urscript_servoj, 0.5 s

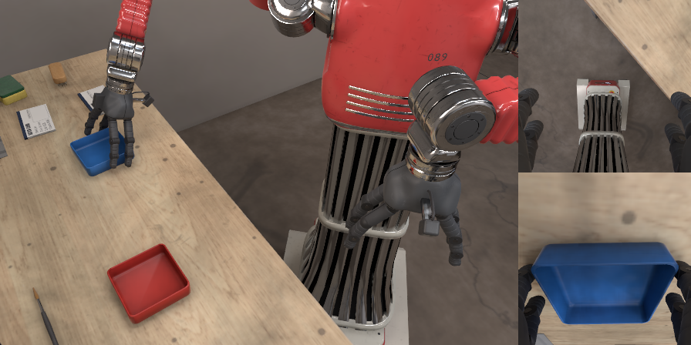R joints 49 126 -85 125 -113 34 150, 228 -647 924, 31 -27 -91, 65 76 0, 126, tips 18 -74 147, 18 74 147, -18 74 147, -18 -74 147. L joints 104 13 -87 82 -80 97 -20, 518 -4 1097, 0 0 -100, 0 -100 0, 126, tips 18 74 147, 18 -74 147, -18 -74 147, -18 74 147. Torso joints 450. Camera 957 -129 1625, -70 -14 -70, -20 98 0
servoj([0.8480, 2.1995, -1.4778, 2.1748, -1.9745, 0.5935, 2.6109]) # right
rq_move(0) # right
set_thumb([0.018, -0.074, 0.147]) # right
set_index([0.018, 0.074, 0.147]) # right
set_middle([-0.018, 0.074, 0.147]) # right
set_ring([-0.018, -0.074, 0.147]) # right
servoj([1.8144, 0.2198, -1.5113, 1.4233, -1.3958, 1.6974, -0.3498]) # left
rq_move(0) # left
set_thumb([0.018, 0.074, 0.147]) # left
set_index([0.018, -0.074, 0.147]) # left
set_middle([-0.018, -0.074, 0.147]) # left
set_ring([-0.018, 0.074, 0.147]) # left
set_torso([0.450])

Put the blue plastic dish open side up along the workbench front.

servoj([0.8477, 2.1994, -1.4771, 2.1756, -1.9738, 0.5948, 2.6105]) # right
rq_move(37) # right
set_thumb([0.018, -0.061, 0.147]) # right
set_index([0.018, 0.060, 0.147]) # right
set_middle([-0.018, 0.060, 0.147]) # right
set_ring([-0.018, -0.060, 0.147]) # right
